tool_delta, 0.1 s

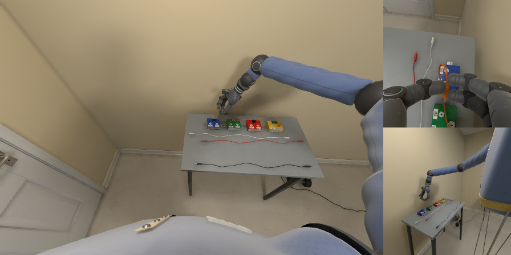R 184 725 692, -44 90 0, 0 0 100, 1, tips 0 -13 159, 15 9 159, -15 11 161. Base. Camera 900, 0 80 60, 100 0 0

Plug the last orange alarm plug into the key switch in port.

R484494491485523523499t500517488i500488493m500485492
